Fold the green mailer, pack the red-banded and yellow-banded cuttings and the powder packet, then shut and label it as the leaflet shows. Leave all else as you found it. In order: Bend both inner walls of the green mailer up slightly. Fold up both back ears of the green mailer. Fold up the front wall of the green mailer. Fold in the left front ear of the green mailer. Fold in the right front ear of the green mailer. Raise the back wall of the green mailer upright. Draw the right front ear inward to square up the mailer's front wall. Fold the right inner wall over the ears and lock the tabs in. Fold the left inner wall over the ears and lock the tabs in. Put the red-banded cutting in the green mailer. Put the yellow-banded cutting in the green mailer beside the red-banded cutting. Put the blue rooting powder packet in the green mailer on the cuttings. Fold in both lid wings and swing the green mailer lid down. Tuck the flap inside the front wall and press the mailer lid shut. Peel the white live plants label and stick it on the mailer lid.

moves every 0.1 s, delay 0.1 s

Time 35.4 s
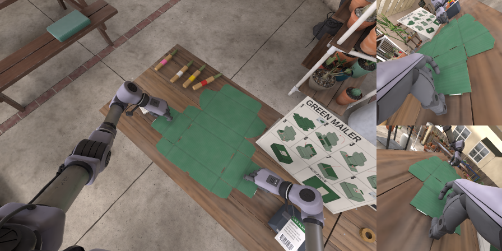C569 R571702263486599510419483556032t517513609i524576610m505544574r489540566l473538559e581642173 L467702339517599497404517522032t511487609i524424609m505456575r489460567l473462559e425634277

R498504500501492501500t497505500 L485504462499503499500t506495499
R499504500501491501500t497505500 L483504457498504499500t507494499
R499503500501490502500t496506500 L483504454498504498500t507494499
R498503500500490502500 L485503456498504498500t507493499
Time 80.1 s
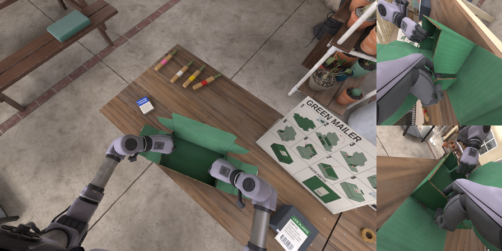C569 R532696275510596527407499536000t517537607i521550609m505545564r488543556l472540551e542652178 L478693307524576560407501536000t513464608i521451609m505455562r488457556l472460551e410648221

L499502499522499492500
L498502499520499493500
L498501500518499495500
L499501500514500496500
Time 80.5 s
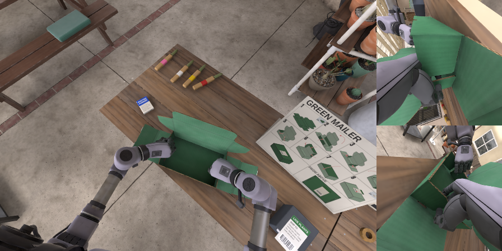C569 R532696275510596527407499536000t517537607i521550609m505545564r488543556l472540551e542652178 L478693307531553579407502536000t513464608i521451608m505455563r488457556l472460551e412648210

L498503499511500497500
L498504499508499499500t508476484i499517486
R501505497 Lt507477485i499518485
hold
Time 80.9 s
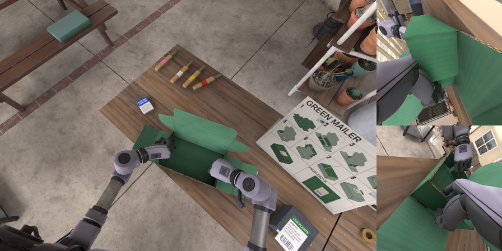C569 R532697275510596527407500536000t517537607i521550609m505545564r488543556l472540551e542652178 L478692308532544584406501535000t513464609i521451608m505455563r488457556l472460551e415648206

hold
R501503497t501515493i499484488
R500502497t500505498i499494496
R500501497t500499500i500500501
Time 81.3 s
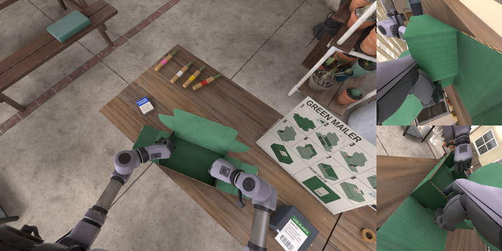C569 R533696275510596527407500536000t517537607i521550609m505545564r488543556l472540551e542652178 L478692308531545584406500535000t513464609i521451608m505455563r488457556l472460551e415648206

R500500497i500501500
R500489497t500499500i500501500
R500476497501499500500t500501500i500499499
R504471496498499505500t500499500i500501500m500500501
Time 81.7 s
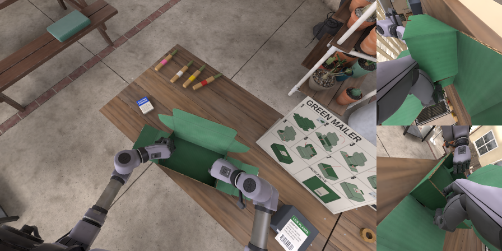C569 R533693275511595528406500535000t517536607i521552610m505545563r488543556l472540551e542652178 L478692308531545584406500535000t513464609i521451608m505455563r488457556l472460551e415648206

R509472495495500510500t500495501i501505500
R512473495493500512500t499490501i501514499m500499505r500498504l500499504 L501504497
R513473494492499513500t499488502i501514500m500499507r500499505l501497505
R518476492493499512500t499487500i501514500m500499507r500499505l501498506
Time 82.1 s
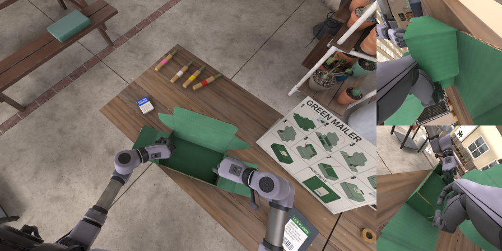C569 R536680273496598521407489535008t516529608i522560609m505544566r488542557l472540553e553652180 L478692308531545584406500535000t513464609i521451608m505455563r488457556l472460551e415648206

R524479490494499510500t499489501i501511501m500500506r500499506l500499504
R526480489494498510500t500490502i501510500l500500503
R526481489494498509500t500494502r500499504l500500502
R515489493496499505500t500498500m500500501r500499502
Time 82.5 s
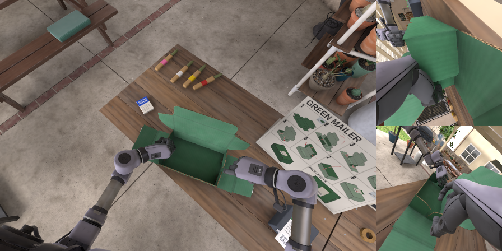C569 R546670268480597511409478535028t516516610i523574610m505544573r489541564l473538558e571648182 L478692308531545584406500535000t513464609i521451608m505455563r488457556l472460551e415648206

R505497497t500501498i500501500m500500501l500500501
Rt500502498
Rr500500501
hold
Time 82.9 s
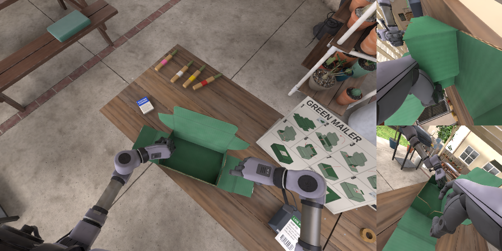C569 R548669267478597509409476535029t516516608i524576609m505544574r489540566l473538559e577646182 L478692308531544584406500535000t513464609i521451608m505455563r488457556l472460551e415648206

hold
R499501498
hold
R499501498
hold
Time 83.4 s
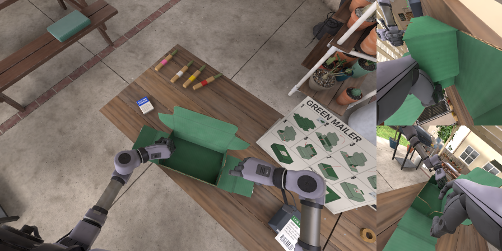C569 R548669267478597509409476535028t516516608i524576609m505544574r489540566l473538559e576646182 L478692308531544584406500535000t513464609i521451608m505455563r488457556l472460551e415648206

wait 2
Rt500500501i500501502m500500501
Rt500496508i500507510m500501512
Rt499486514i501518515m500514535
Rt499476514i502523513m500537547
Rt500476507i502518505m500558538
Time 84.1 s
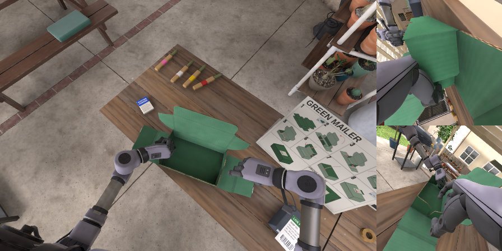C569 R548669267478597509409476535038t515512616i524585620m505544588r489540566l473538559e576646182 L478692308531544584406500535000t513464609i521451608m505455563r488457556l472460551e415648206

Rm500545518
Ri500505499m500528502
Rm500512499
hold
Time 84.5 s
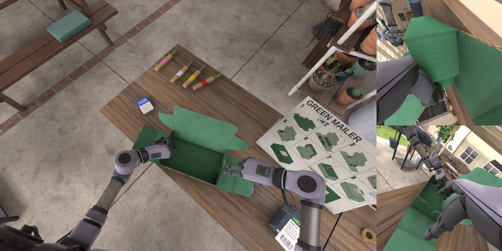C569 R548669267478597509409476535096t515489623i526603625m505599626r489540566l473538559e576646182 L478692308531544584406500535000t513464609i521451608m505455563r488457556l472460551e415648206

hold
hold
hold
hold
hold
hold
hold
hold
hold
hold
hold
hold
hold
hold
hold
hold
hold
hold
hold
hold
hold
hold
hold
hold
hold
hold
hold
hold
hold
hold
hold
Lt506476484i499517486
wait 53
R511506495500500501500t500508501i499494501m500498500
R523511492t500511501i499491501m500494500
